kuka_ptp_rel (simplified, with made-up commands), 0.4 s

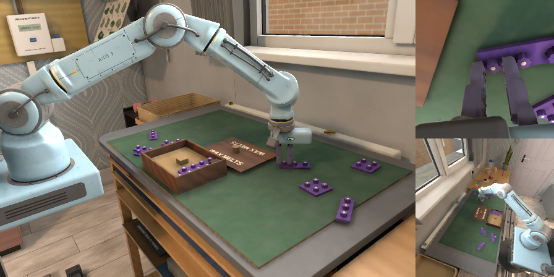R joints 26 62 -8 68 -7 59 -95, 619 -328 29, 0 0 -100, 69 -73 0, 17. Torso joints 508. Base. Camera 17 -918 431, 49 79 -37, 83 -55 -8

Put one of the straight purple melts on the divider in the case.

PTP_REL {A1 0.01, A2 0.12, A3 0.02, A4 -0.05, A5 0.03, A6 -0.10, A7 0.04}
GRIP(10.0)
